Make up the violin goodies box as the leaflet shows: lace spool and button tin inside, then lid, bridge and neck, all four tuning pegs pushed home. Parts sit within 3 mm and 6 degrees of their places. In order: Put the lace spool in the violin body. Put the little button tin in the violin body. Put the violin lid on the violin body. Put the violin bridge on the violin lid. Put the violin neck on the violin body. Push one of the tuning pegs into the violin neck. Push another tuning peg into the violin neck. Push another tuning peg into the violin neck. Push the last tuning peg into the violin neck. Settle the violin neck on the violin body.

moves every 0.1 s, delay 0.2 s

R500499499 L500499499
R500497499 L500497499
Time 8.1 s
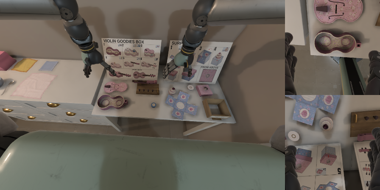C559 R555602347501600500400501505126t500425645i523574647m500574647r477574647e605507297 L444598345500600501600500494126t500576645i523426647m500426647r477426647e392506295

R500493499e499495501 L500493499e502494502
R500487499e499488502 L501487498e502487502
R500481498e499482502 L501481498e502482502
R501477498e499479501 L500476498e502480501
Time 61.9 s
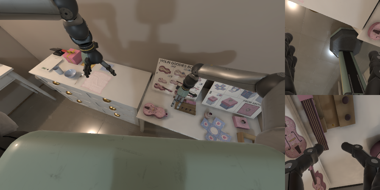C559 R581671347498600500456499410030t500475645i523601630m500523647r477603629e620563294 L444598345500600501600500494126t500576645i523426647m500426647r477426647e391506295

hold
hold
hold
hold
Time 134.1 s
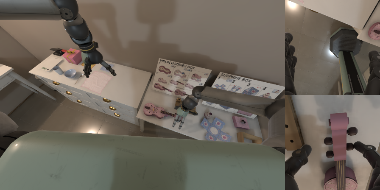C559 R574682312499600500470500405074t500453645i523602629m500545646r477601631e630576276 L444598345500600500600500494126t500576645i523426647m500426647r477426647e392506295

R512500492
R507499497
R503499502
R502499505
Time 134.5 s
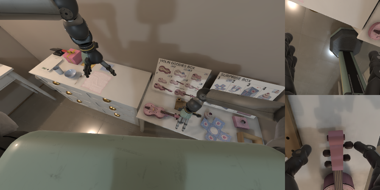C559 R580683309499600500470500405074t500453645i523602629m500545646r477601631e634575272 L444598345500600501600500494126t500576645i523426647m500426647r477426647e391506295

R501499504
R500499502
hold
R500500498
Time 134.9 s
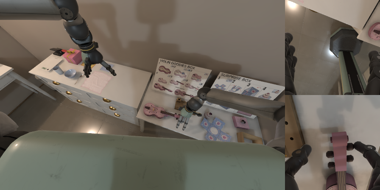C559 R581682310499600500470500405074t500453645i523602629m500545646r477601631e634574272 L444598345500600500600500494126t500576645i523426647m500426647r477426647e392506295

R499500497
R499499497
hold
hold
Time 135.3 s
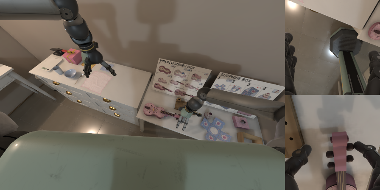C559 R581683310499600500470500405074t500453645i523602629m500545646r477601631e634574272 L444598345500600501600500494126t500576645i523426647m500426647r477426647e391506295

hold
R499497497
R498493494
R495483495
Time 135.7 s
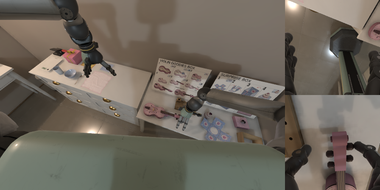C559 R581682310499600500470500405074t500453645i523602629m500545646r477601631e634574272 L444598345500600501600500494126t500576645i523426647m500426647r477426647e391506295

R491475498
R486473499
R484476499
R489486500
